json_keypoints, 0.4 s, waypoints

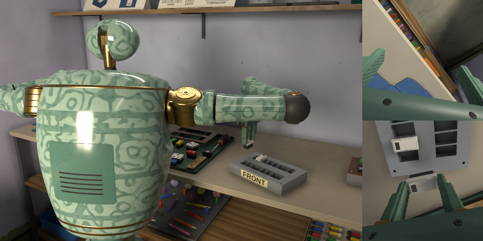R 403 -438 117, 0 1 -100, -82 57 0, 43. L 438 351 126, -1 0 -100, -37 93 0, 110. Base. Camera -815 -396 595, 93 18 -31, 18 -98 -2
{"right": {"points": [402.9, -440.0, 237.0, 429.5, -456.3, 116.8, 377.4, -420.5, 117.1]}, "left": {"points": [438.3, 351.3, 245.6, 413.5, 411.2, 125.5, 461.7, 290.5, 125.7]}, "base": [0.0, 0.0, 0.000]}

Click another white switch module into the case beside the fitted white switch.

{"right": {"points": [376.5, -506.1, 218.2, 397.3, -523.0, 98.2, 355.8, -488.0, 98.3]}, "left": {"points": [438.3, 351.4, 245.5, 413.6, 411.4, 125.4, 461.8, 290.7, 125.5]}, "base": [-0.1, 0.1, 0.000]}
